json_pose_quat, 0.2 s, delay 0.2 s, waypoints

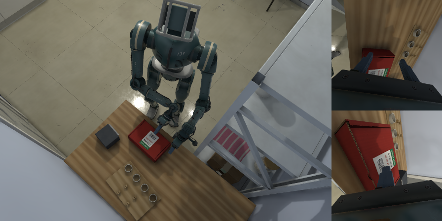R 510 56 119, 78 -31 -55, 50 -23 84, 0. L 589 201 192, 40 -17 -90, 84 -34 43, 75. Base. Camera 984 169 1671, -38 -6 -92, -32 95 7
{"right": {"position": [0.510, 0.056, 0.119], "rotation": [0.390, 0.736, 0.482, 0.271], "gripper": 0.000}, "left": {"position": [0.589, 0.201, 0.192], "rotation": [0.186, 0.809, 0.544, 0.120], "gripper": 0.075}, "base": [0.000, 0.000, 0.000]}

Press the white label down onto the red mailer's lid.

{"right": {"position": [0.562, 0.035, 0.122], "rotation": [0.322, 0.770, 0.504, 0.225], "gripper": 0.004}, "left": {"position": [0.589, 0.200, 0.191], "rotation": [0.186, 0.809, 0.544, 0.122]}}
